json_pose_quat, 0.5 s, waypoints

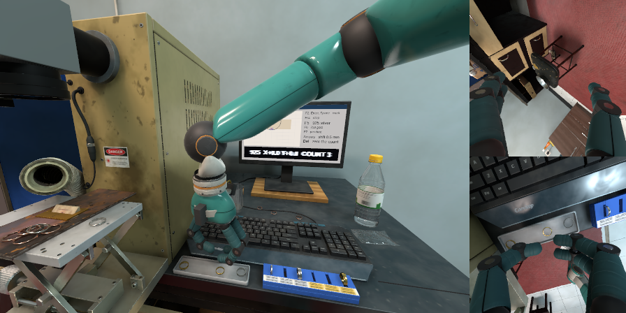R 461 -215 799, 1 -8 -100, -88 -47 3, 16, tips 0 -17 129, 12 16 130, -12 16 130. L 94 322 613, 82 -8 -57, -41 60 -68, 126, tips 0 75 145, 12 -74 147, -12 -74 147. Base. Head -36 12. Camera 183 -55 1072, 79 -58 -21, -59 -81 0
{"right": {"position": [0.461, -0.215, 0.799], "rotation": [0.033, 0.857, -0.514, 0.026], "gripper": 0.016, "thumb": [0.000, -0.017, 0.129], "index": [0.012, 0.016, 0.130], "middle": [-0.012, 0.016, 0.130]}, "left": {"position": [0.094, 0.322, 0.613], "rotation": [0.400, -0.377, 0.801, -0.236], "gripper": 0.126, "thumb": [0.000, 0.075, 0.145], "index": [0.012, -0.074, 0.147], "middle": [-0.012, -0.074, 0.147]}, "base": [0.000, 0.000, 0.000], "head": [-0.629, 0.208]}

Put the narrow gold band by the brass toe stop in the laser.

{"right": {"position": [0.468, -0.228, 0.754], "rotation": [0.033, 0.856, -0.515, 0.025], "index": [0.012, 0.017, 0.130], "middle": [-0.012, 0.017, 0.131]}}
